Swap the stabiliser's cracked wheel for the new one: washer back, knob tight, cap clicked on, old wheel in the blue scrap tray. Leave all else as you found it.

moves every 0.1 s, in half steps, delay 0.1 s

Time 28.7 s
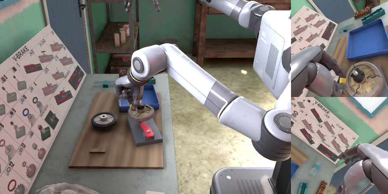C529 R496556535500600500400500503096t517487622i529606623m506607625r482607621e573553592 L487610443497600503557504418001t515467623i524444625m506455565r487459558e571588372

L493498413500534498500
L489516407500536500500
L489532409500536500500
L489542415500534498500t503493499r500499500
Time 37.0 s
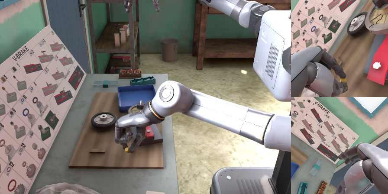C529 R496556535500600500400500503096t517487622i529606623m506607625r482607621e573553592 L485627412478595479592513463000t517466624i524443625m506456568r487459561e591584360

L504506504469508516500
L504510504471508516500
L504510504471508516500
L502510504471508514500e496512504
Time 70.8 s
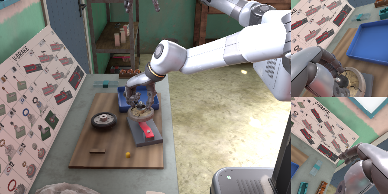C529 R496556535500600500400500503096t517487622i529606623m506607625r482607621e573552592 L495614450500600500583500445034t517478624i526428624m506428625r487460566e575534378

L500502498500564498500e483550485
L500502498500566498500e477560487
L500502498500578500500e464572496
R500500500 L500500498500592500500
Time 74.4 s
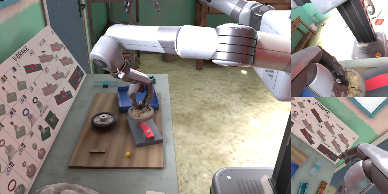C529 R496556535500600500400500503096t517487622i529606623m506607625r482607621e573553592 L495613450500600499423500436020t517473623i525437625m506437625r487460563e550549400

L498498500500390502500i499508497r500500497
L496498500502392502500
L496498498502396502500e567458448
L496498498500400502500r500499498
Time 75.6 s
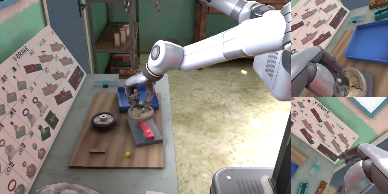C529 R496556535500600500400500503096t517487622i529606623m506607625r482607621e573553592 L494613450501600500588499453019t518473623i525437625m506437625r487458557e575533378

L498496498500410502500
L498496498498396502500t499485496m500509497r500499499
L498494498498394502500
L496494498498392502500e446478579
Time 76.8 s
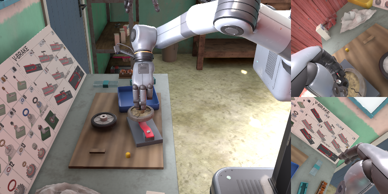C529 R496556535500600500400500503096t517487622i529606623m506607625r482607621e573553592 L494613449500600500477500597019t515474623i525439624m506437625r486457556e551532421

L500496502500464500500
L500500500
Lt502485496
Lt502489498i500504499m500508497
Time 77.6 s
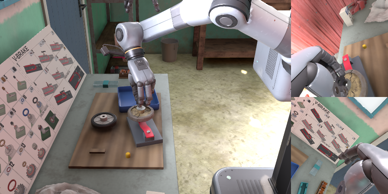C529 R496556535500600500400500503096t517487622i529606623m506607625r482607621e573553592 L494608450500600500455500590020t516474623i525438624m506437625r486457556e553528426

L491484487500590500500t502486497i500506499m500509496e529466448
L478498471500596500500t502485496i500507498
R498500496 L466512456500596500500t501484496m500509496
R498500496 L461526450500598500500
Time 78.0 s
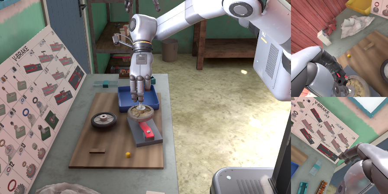C529 R497556535500600500400500503096t517487622i529606623m506607625r482607621e573553592 L490605446500600500520500598020t516474624i525438625m506438625r486457556e559523413

L461536452502596500500
L461542452502598500500e528548385
L461546452502598502500e529570381
R500500500 L463550450502596502500e534568398
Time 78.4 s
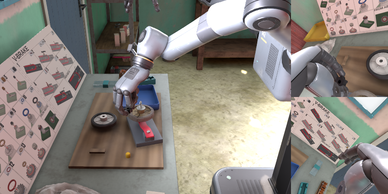C529 R496556535500600500400500503096t517487622i529606623m506607625r482607621e573553592 L482613436501600500580499560019t516474624i525438624m506438625r486457556e565531390

L466552458502596502500
L474554466502596500500e523552445
L481548475502588500500
L489540483502574502500
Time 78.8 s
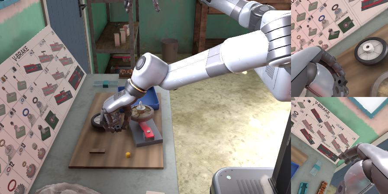C529 R496556535500600500400500503096t517487622i529606623m506607625r482607621e573553592 L475624428501600500600499492019t516474624i525438624m506438625r486457556e569541378

L494532492502562502500
R502500502 L498528496502540500500
L498526500
L500518500t501485496i500505499m500508497
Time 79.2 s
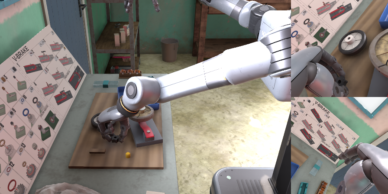C529 R496556535500600500400500503096t517487622i529606623m506607625r482607621e573553592 L474630427500600501590500456019t516474624i525438624m506438625r486457556e567544379

Lt501488497i500504499m500507497
hold
hold
R498500498 L500502498
Lt500490498i500504499m500506498
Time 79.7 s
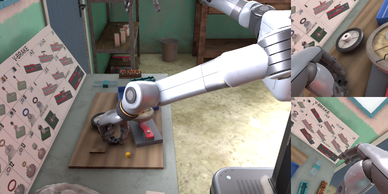C529 R497556535500600500400500503096t517487622i529606623m506607625r482607621e573553592 L474632427500600501590500456020t516474623i525438625m506437625r486457556e567544379

L500504498t500496499i500502499m500503499
L500506498t500501500i500499500m500499500
Lt500501500
R500500500 Lt500502500i500498500m500498500
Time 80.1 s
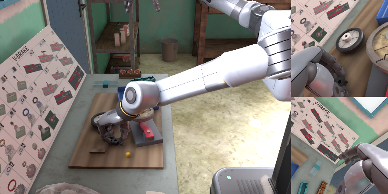C529 R497556535500600500400500503096t517487622i529606623m506607625r482607621e573553592 L474632427500600501590500456022t516475624i525437625m506437625r486457556e567544379

Lt500502500i500497500m500497500
Lt500505500i501494500m500494500
L502488500t500511500i501486500m500486500r500501505
L504466504t500519500i502478500m500479500e512482499
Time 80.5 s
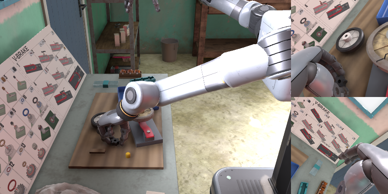C529 R496556535500600500400500503096t517487622i529606623m506607625r482607621e573553592 L474631427501600501590500456032t516479623i526431625m506430625r486457557e568544378

L517442521500500502500t500513500i501485500m500485500r500501505e522470495
R502498502 L534430544t500504500i501494500m500495500r500501505
L549428559t500498500i500501500r500501505
L556436567i500502500r500501504
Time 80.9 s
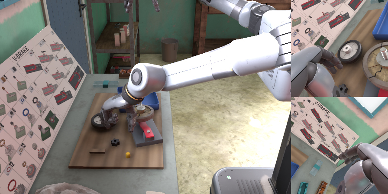C529 R497556535500600500400500503096t517487622i529606623m506607625r482607621e573552592 L481618435500600501590501456056t516490623i527417625m506417625r487459564e573538377

L556446569500500500500m500501500
L552454565
L543466552502500500500e512482503
L530476536
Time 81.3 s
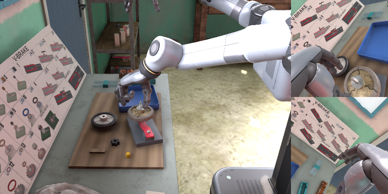C529 R496556535500600500400500503096t517487622i529606623m506607625r482607621e573552592 L492608448499600501590501456054t516489623i527418625m506418625r487459566e577534376

L515488519
hold
L500500502
L500500500
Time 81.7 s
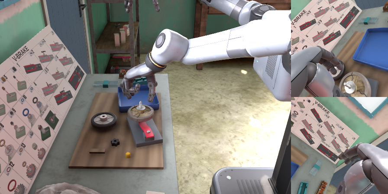C529 R496556535500600500400500503096t517487622i529606623m506607625r482607621e573552592 L494606451499600501590501456054t516489623i527418625m506418625r487459566e577533377

Lt500498500i500502500m500502500
L500514500t500495500i500505500m500505500
L498532500m500505500
L498540500t500495500i500505500m500505500
L498536500500500502500t500496500i500505500m500505500
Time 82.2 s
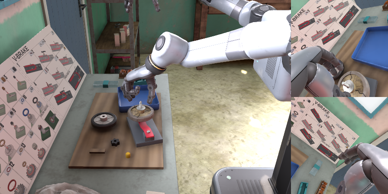C529 R497556535500600500400500503096t517487622i529606623m506607625r482607621e573552592 L494610451499600501590501456046t516485624i526422625m506422625r487459566e576535377

L500528500t500496500i500505500m500505500
L500520500t500496500i500505500m500506500
L500512500t500496500i500505500m500505500
L500508500t500496500i500505500m500506500
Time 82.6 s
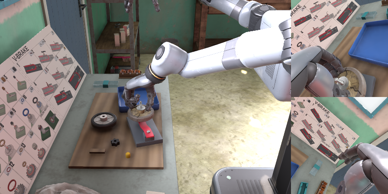C529 R496556535500600500400500503096t517487622i529606623m506607625r482607621e573552592 L494616451498600501590502456035t517480624i526428625m506429625r487459566e574537377

Lt500496500i500505500m500506500
Lt500496500i500505500m500506500
Lt500501500i500505500m500506500
Li500505500m500506500
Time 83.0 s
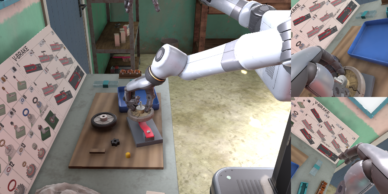C529 R497556535500600500400500503096t517487622i529606623m506607625r482607621e573552592 L494617450498600501590502456026t516477624i525434625m506436625r487459566e574537377

Li500505500m500501500
Li499506500
Lt501496500i500501500m500502499
Lt501493499i500501499m500504499r500500499
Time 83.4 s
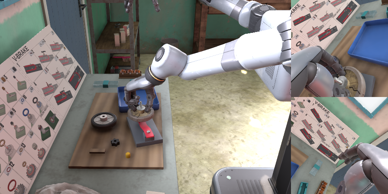C529 R496556535500600500400500503096t517487622i529606623m506607625r482607621e573552592 L494617451498600501590502456025t516480624i525439625m506438625r487459566e574537377

Lr500500497
R500500498 L500500498t500493499i500503499m500504499
L500496498r500500497
L502484498
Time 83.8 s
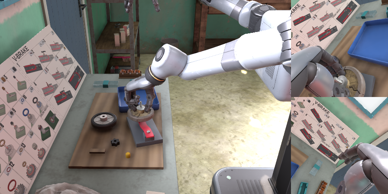C529 R496556535500600500400500503096t517487622i529606623m506607625r482607621e573552592 L494617450498600501590502456023t517478624i525438625m506439625r487459563e574537376

L502474500
L500474500e508484504
L500478500
hold
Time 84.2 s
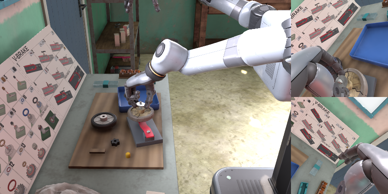C529 R496556535500600500400500503096t517487622i529606623m506607625r482607621e573553592 L494612450498600501590502456022t516477624i525438625m506440625r487459562e576535377

hold
hold
L500510500
L500522500
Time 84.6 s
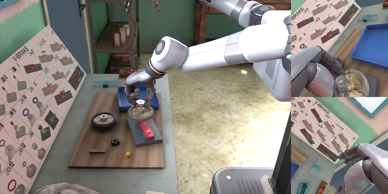C529 R496556535500600500400500503096t517487622i529606623m506607625r482607621e573553592 L494611450498600501590502456022t516477624i525438625m506440625r487459562e576535377

L500528500i500504499r500499499
R500500502 L500524500
L502514500
Lr500500499
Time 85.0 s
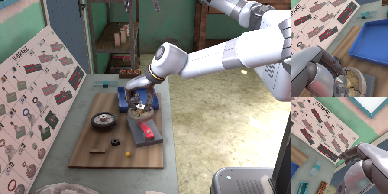C529 R496556535500600500400500503096t517487622i529606623m506607625r482607621e573553592 L494616450499600501590502456022t516477624i525438625m506440625r487459561e574537377

hold
L500500500
L500498500t500496499i500502499m500502499
L500486500t500498500i500501500m500501500
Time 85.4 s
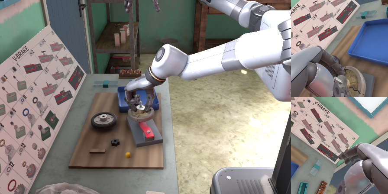C529 R496556535500600500400500503096t517487622i529606623m506607625r482607621e573553592 L494617450498600501590502456021t516477624i525439625m506440625r487459561e574537377

L500472500t500501500i500499500m500499500
L500462500t500501500i500499500m500498500
L500458500t500502500i500498500m500498500
L500464500t500502500i500497500m500497500
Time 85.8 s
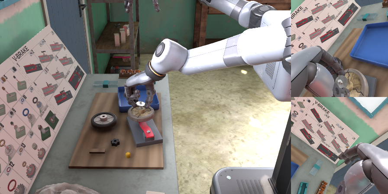C529 R496556535500600500400500503096t517487622i529606623m506607625r482607621e573553592 L494611450498600501590502456025t516479624i525437625m506439625r487459561e576534376

L500476500t500505500i501493500m500493500r500500501e508486504
L500486500t501509500i501487500m500485500r500501503
Lt501512500i501484500m500482500r500501505
Lt501507500
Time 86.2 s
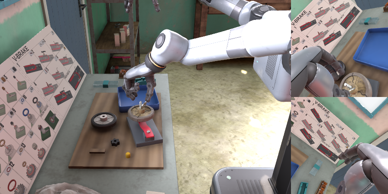C529 R496556535500600500400500503096t517487622i529606623m506607625r482607621e573553592 L494606450498600501590502456041t516485624i526427625m506428625r487459562e578533377

Lt500502500r500500503
Lt500498500
hold
hold
hold
